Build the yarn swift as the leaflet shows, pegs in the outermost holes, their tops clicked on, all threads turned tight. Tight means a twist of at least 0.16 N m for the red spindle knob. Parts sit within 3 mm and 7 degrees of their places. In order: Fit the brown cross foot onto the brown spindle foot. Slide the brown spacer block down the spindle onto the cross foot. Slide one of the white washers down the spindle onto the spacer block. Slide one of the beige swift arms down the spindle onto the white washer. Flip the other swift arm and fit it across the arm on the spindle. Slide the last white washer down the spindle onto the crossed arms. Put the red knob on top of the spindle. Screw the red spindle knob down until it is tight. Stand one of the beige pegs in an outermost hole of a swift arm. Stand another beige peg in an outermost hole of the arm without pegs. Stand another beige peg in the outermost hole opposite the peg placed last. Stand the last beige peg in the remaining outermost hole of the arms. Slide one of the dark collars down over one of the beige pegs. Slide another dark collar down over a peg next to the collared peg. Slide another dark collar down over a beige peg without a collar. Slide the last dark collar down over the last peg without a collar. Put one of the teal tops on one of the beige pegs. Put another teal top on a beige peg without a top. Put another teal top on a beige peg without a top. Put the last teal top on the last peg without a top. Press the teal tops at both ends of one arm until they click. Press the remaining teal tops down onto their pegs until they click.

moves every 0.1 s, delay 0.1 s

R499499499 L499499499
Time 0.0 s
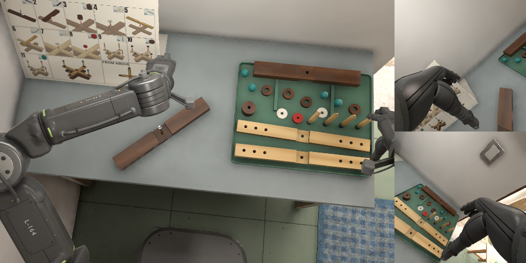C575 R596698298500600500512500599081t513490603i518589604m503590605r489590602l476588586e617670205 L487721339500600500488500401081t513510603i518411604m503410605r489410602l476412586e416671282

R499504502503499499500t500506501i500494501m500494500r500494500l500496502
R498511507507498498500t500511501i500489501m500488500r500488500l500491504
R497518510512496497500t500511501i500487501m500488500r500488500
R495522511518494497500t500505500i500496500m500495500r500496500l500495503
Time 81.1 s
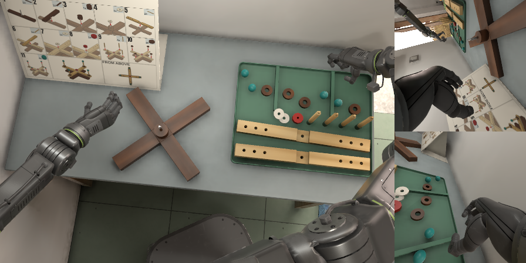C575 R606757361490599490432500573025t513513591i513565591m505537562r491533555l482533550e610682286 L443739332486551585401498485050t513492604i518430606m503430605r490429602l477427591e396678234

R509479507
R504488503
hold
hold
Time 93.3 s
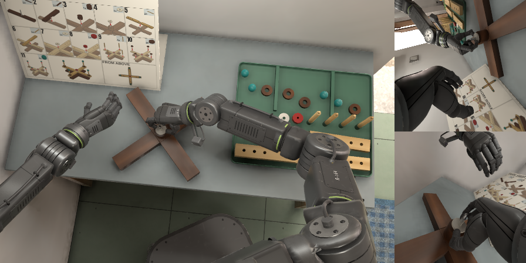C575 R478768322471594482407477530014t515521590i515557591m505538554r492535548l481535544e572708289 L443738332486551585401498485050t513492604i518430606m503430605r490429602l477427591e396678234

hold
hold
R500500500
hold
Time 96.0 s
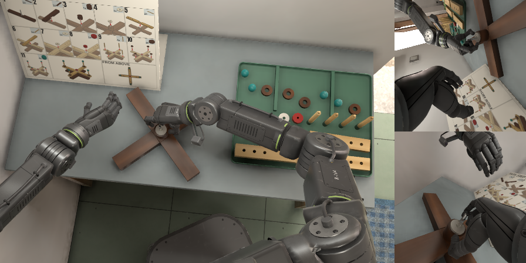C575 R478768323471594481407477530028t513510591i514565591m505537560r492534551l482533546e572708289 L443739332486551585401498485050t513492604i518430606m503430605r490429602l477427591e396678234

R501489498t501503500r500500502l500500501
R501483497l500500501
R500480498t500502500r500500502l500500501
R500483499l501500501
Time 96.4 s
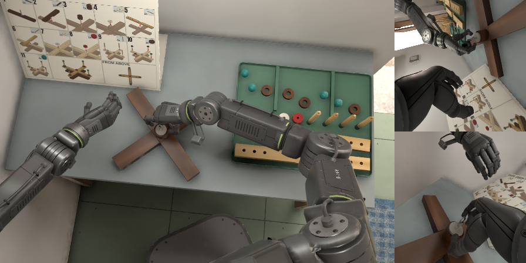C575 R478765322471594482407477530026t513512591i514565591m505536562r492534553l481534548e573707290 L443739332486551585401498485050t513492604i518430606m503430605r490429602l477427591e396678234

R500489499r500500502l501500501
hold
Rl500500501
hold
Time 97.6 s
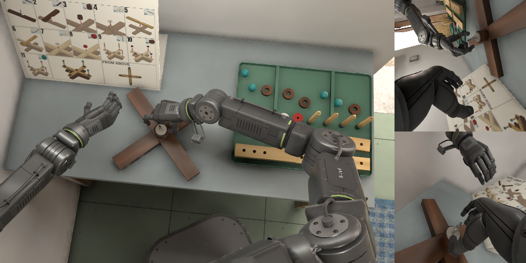C575 R478762322471594481407477530036t514507599i514575602m505538577r492531564l482531554e575706291 L443739332486551585401498485050t513492604i518430606m503430605r490429602l477427591e396678234

Rt499486502m498543520r497557530l495553528
Rt498493499i502503499m501529505r500537510l495547511
Rm501515500r501516498l496527497
Rr501507498l499511496
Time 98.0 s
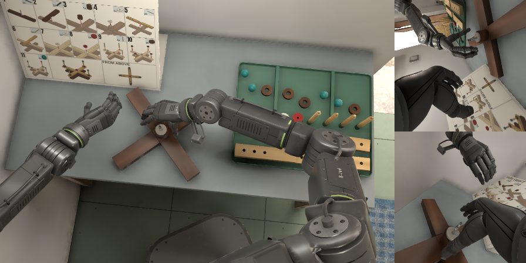C575 R478762322471594481407477530081t513490604i517587605m503585606r489584604l477580589e575706291 L443739332486551585401498485050t513492604i518430606m503430605r490429602l477427591e396678234

R500495499t499504501i500497500m500496499r500500499l500490503
R501484499t500510501i500492500m500489500r500492500l500489503
R506472499500502500500t500512501i501491500m500489500r500488500l500489503
R522464498501508499500t500512500m500488500r500489500
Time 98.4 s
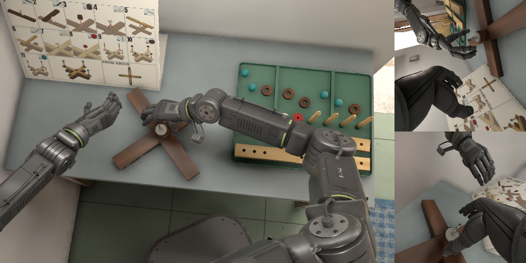C575 R478760322471594482407477530070t513497605i517579607m504581605r490581602l477573592e576706291 L443739332486551585401498485050t513492604i518430606m503430605r490429602l477427591e396678234

R539464497502514498500t500510500i500492499m500488500r500489500
R554471495502520497500t500501500i500501500m500499500r500495500l500502500
R562479495502523496500t500506500i500497500m500499500r500495500l500499500
R565487495502525496500t500502500i500497500m500497500
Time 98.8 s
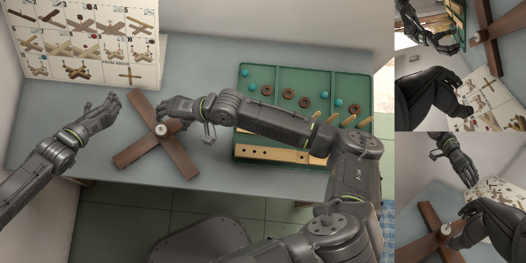C575 R489750322471595488412479543054t513506605i518574606m504572606r490570602l477572592e588702289 L443739332486551585401498485050t513492604i518430606m503430605r490429602l477427591e396678234

R566491495502525495500t500503500i500497500
R567494495502525495500t500502500i500496500
R567494495502525495500t500504500i500499500m500500499
R567495495502525494500t500499500i500500499m500499500l500501500
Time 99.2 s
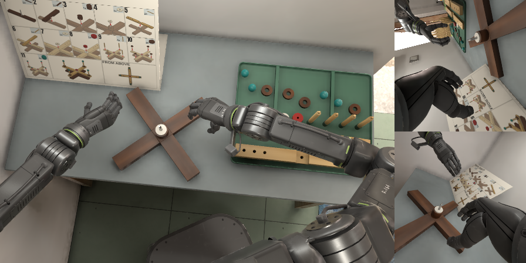C575 R510747321473596497425482564046t513510605i518569606m504568605r490568602l477569592e604697278 L443739332486551585401498485050t513492604i518430606m503430605r490429602l477427591e396678234

R567495496501525494500t500500499i500499500m499500500r500501500
R568495496501526494500r499500500
R568495496500526494500t500501500r499500500
R568495496500526494500i500499500r500499500l500499500
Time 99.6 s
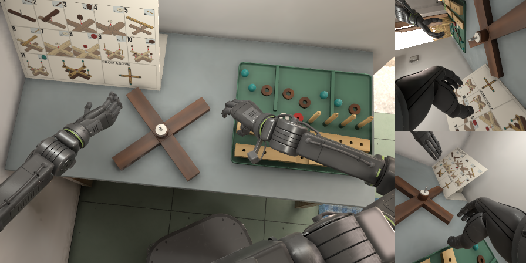C575 R531745320479598504444484582045t513511604i518568606m503568605r489568602l477570592e617690266 L443739332486551585401498485050t513492604i518430606m503430605r490429602l477427591e396678234

R567495496500526494500m501500500r501500500e522478460
R568495496500526494500e517481458
R568495496499526493500e513485457
R569495496499526493500e510487457
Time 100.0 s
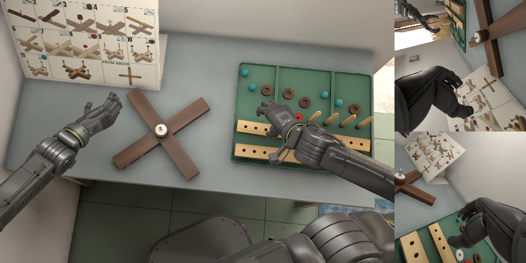C575 R551744320486599509467487594044t513511605i518568606m504568605r490568602l477569592e624683254 L443739332486551585401498485050t513492604i518430606m503430605r490429602l477427591e397678234

R570496496498526493500
R570498496498526493500e500499455
R569503497498526494500e491513451
R566516496497524494500e484524455
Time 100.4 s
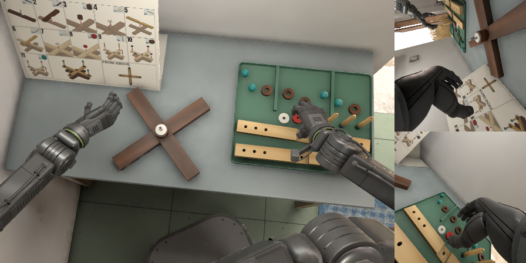C575 R572743319494599509493490599044t513511605i518568606m504568605r490568602l477569592e627679241 L443739332486551585401498485050t513492604i518430606m503430605r490429602l477427591e397678234

R558532496497521495500e481528466
R542549496498516496500e479532480
R525558497
R512556497
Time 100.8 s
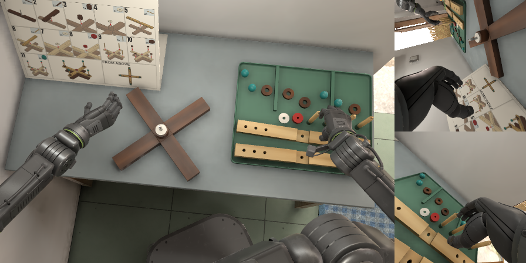C575 R589752319500600507514493599044t513511605i518568606m504568605r490568602l477569592e622686230 L443738332486551585401498485050t513492604i518430606m503430605r490429602l477427591e397678234

R504545497
R501527498
R500513498
hold
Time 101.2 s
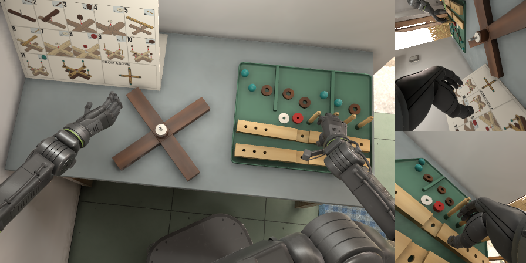C575 R591766318501600507516493598044t513511605i518568606m504568605r490568602l477569592e617694229 L443739332486551585401498485050t513492604i518430606m503430605r490429602l477427591e397678234

hold
hold
hold
R501507499502501500500
R501515499504501500500
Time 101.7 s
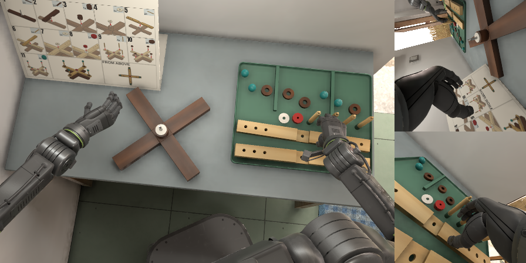C575 R591766318501600507516493598044t513511605i518568606m504568605r490568602l477569592e616695229 L443739332486551585401498485050t513492604i518430606m503430605r490429602l477427591e397678234

R500523499
R499527498503500500500
R499526499
R500521499
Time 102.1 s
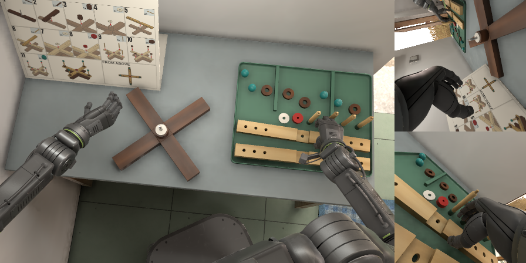C575 R591773318501599511517489598044t513511605i518568606m504568605r490568602l477569592e612699227 L443739332486551585401498485050t513492604i518430606m503430605r490429602l477427591e397678234

R500513499
R500506499
hold
hold
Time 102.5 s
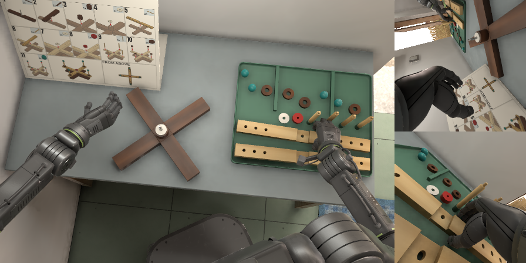C575 R591777318501599511517489598044t513511605i518568606m504568605r490568602l477569592e609702227 L443739332486551585401498485050t513492604i518430606m503430605r490429602l477427591e397678234

hold
hold
Rt500503500i500497500m500497500r500497500l500499500
Rt500505500i500495500m500495500r500495500l500497500
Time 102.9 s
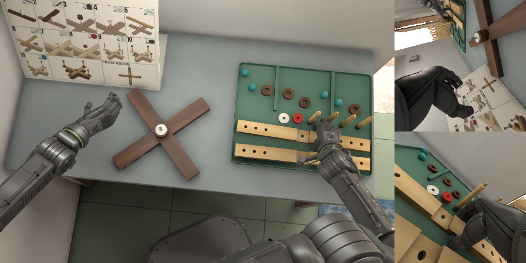C575 R591777318501599511517489598044t513511605i518568606m504568605r490568602l477569592e609702227 L443739332486551585401498485050t513492604i518430606m503430605r490429602l477427591e397678234

Ri500495500m500495500
Rt500504500i500494500m500495500r500495500l500497500
Rt500499500i500494500m500495500r500495500l500497500
Ri500496500m500495500r500495500l500497500
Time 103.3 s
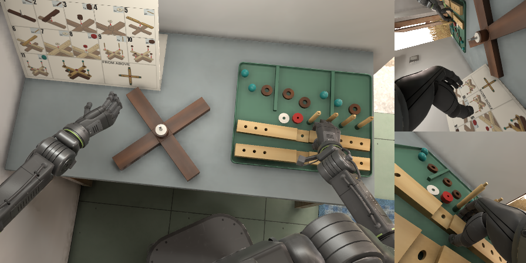C575 R591778318501599511517489598034t513515605i518561606m504562605r490562602l477566592e609702227 L443739332486551585401498485050t513492604i518430606m503430605r490429602l477427591e397678234

Rt500506499i500497499m500499499r499494500l500494500
Rt501520496i500493498m500498499r499496500l500493500
Rt503531491i500488496m500496498r500497499
Rt503532490i499486496m500494498r501495498
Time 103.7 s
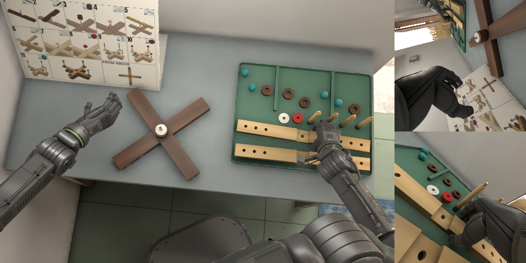C575 R591778318501599511517489598032t513515604i518559605m504560605r489559603l477559592e609702227 L443739332486551585401498485050t513492604i518430606m503430605r490429602l477427591e397678234

R500499499i499484495m500492498l500498500
R500494499i499483495r501495498
R500488499
R500475499t502530490r500496499
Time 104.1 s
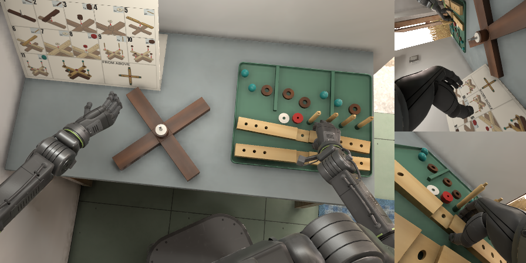C575 R591777318501599511517489598030t513517604i517560605m503560605r490560602l477556592e609702227 L443739332486551585401498485050t513492604i518430606m503430605r490429602l477427591e397678234

R500463499e517480499
R498447499e523472499
R495436500500499500500e526467501
R483432501500496500500e525468505
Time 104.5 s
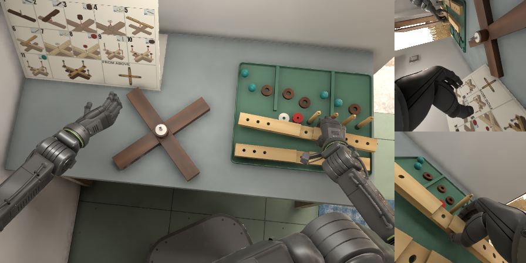C575 R591766318502599511517489598030t514517604i517560605m503560605r489559602l477556592e613697226 L443739332486551585401498485050t513492604i518430606m503430605r490429602l477427591e397678234

R470436502500493500500e521474512
R452449503500489501500e513487521
R439465504500486501500t500530490e506500529
R430481505500484501500e497513536
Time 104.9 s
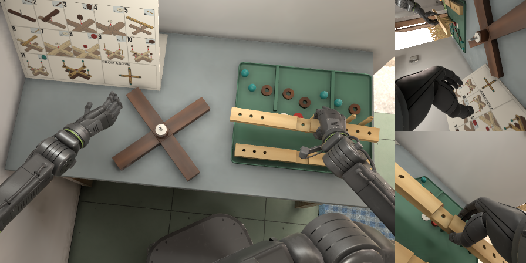C575 R582747319501599511510489599030t514517604i517560605m503560605r489559602l477556592e620689229 L443739332486551585401498485050t513492604i518430606m503430605r490429602l477427591e397678235

R426492505500483501500e490521540
R424498505500482501500e483527542
R423501505500482502500e477530542
R423502505500482502500e471533541
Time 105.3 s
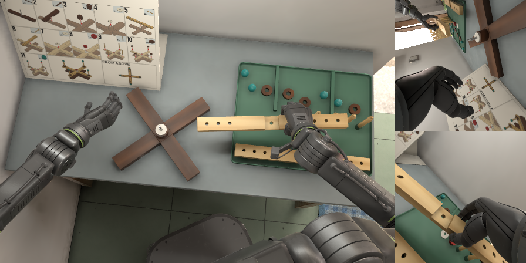C575 R559745321498599511492489599030t513517604i517560605m503560605r489560602l477556592e618694240 L443739332486551585401498485050t513492604i518430606m503430605r490429602l477427591e397678234

R422503506500482502500e466533540
R422503506500482502500
R422503506500482502500
R422502506500482502500
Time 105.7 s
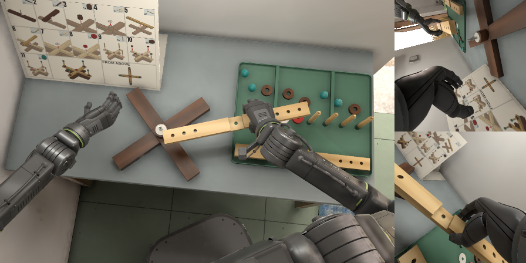C575 R536746323495599510475489596030t513517604i517560605m503560605r489560602l477556592e608705252 L443739332486551585401498485050t513492604i518430606m503430605r490429602l477427591e397678234

R422502506500482502500
R421502506500482502500
R421503506499482502500
R422504506499482502500
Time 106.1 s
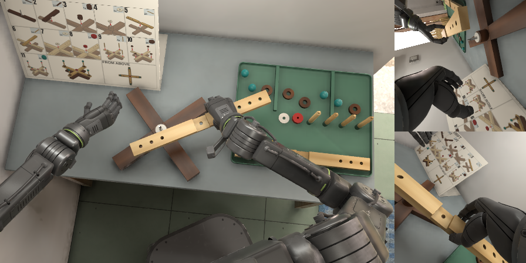C575 R512747325493599508458489590030t513517604i517560605m503560605r489560602l477556592e593713262 L443739332486551585401498485050t513492604i518430606m503430605r490429602l477427591e397678234

R425505506500482502500
R439509504500485502500
R455512503500489502500
R474510501
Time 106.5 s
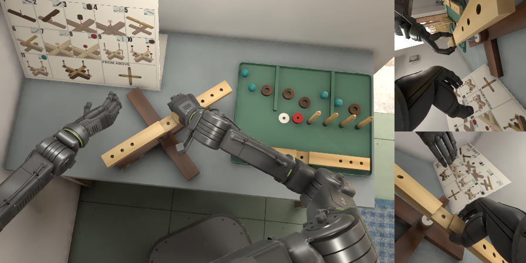C575 R491750327490599506443490581030t513517604i517560605m503560605r489560602l477556592e577717271 L443739332486551585401498485050t513492604i518430606m503430605r490429602l477427591e397678234

Rt500530490r501496499l499499500
hold
hold
hold
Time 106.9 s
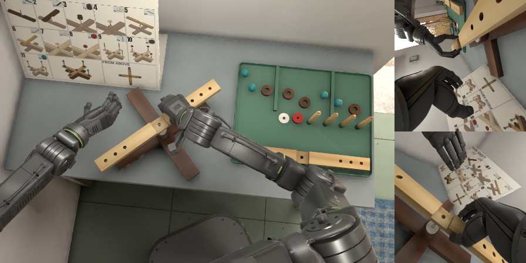C575 R486752327489599505440489579030t512517604i517560605m503560605r490560602l476556592e572718272 L443739332486551585401498485050t513492604i518430606m503430605r490429602l477427591e396678234

hold
R500503500500501500500
R499506500
R499510500500501499500
R500512500
R500512499
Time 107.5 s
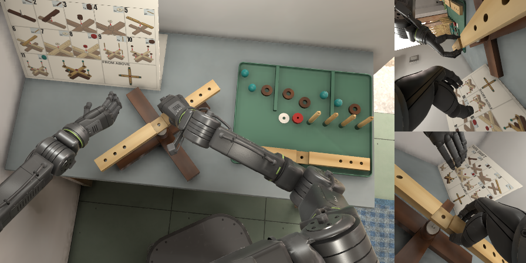C575 R485754328490599505440489580030t512517604i517560605m503560605r490560602l476556592e571718272 L443739332486551585401498485050t513492604i518430606m503430605r490429602l477427591e397678234

R501510499
R501506499
hold
hold
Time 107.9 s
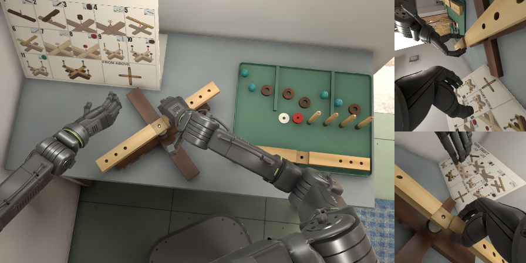C575 R485757328490599506441490580030t512517604i517560605m503560605r490560602l476556592e571719271 L443739332486551585401498485050t513492604i518430606m503430605r490429602l477427591e397678234

hold
hold
R501501499500501500500
R501502499
R501503499
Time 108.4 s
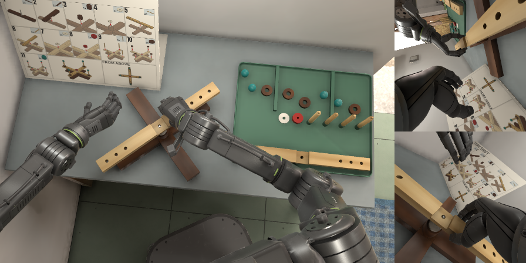C575 R485758328490599506441490580030t512517604i517560605m503560605r490560602l476556592e570719271 L443739332486551585401498485050t513492604i518430606m503430605r490429602l477427591e397678234

R501503499
hold
hold
hold
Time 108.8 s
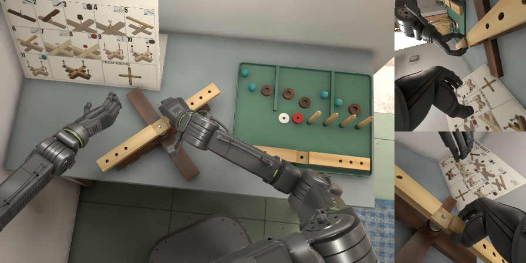C575 R486759328490599506441490580030t512517604i517560605m503560605r490560602l476556592e570719271 L443739332486551585401498485050t513492604i518430606m503430605r490429602l477427591e397678234

hold
R500503499t500530490i500484496l501500499
R500506499
R500510499499500500500
R501511499
R501510499
